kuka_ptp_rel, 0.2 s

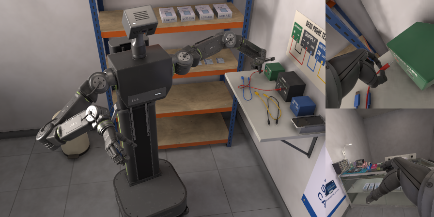R joints 31 57 -15 138 31 -67 98, 517 -205 296, 60 61 -52, 80 -52 30, 81, tips 13 -10 103, 18 89 104, 3 90 105, -11 90 102, -24 88 86. L joints 62 110 -128 50 99 -46 112, -76 838 29, 6 18 -98, 94 -35 -1, 1, tips 17 -28 91, 18 -46 92, 5 -38 53, -9 -36 47, -19 -35 42. Torso joints 714. Base. Camera 1234 -362 1026, -74 29 -60, 39 92 -4

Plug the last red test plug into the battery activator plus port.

L: PTP_REL {A1 0.49, A2 0.06, A3 -0.13, A4 -0.31, A5 0.04, A6 0.46, A7 -2.22}
L: GRIP(0.3)
